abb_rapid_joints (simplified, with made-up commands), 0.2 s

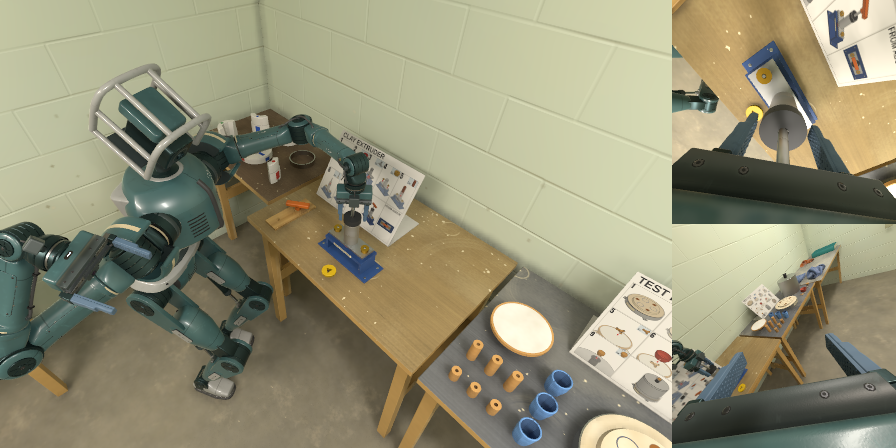R joints 121 126 -30 140 -58 87 37, 177 -377 451, 96 -2 -29, -8 -98 -20, 110. L joints 102 30 -94 76 -80 94 145, 544 162 200, 1 -1 -100, 99 14 0, 70. Torso joints 329. Base. Camera 638 -721 1022, -12 71 -70, 98 19 2
T_ROB_R: MoveAbsJ [121.5,126.4,-30.3,139.7,-58.2,87.2,37.3], v10, fine, tool0;
T_ROB_R: g_MoveTo 110.0;
T_ROB_L: MoveAbsJ [102.3,29.9,-94.3,76.3,-80.0,93.7,144.5], v10, fine, tool0;
T_ROB_L: g_MoveTo 69.9;
Set_torso [328.8];
Set_base [0.0,0.0,0.0];

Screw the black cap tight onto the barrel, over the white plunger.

T_ROB_L: MoveAbsJ [102.2,29.9,-94.3,76.2,-80.0,93.7,146.3], v10, fine, tool0;
T_ROB_L: g_MoveTo 58.1;
Set_base [0.0,0.1,0.0];
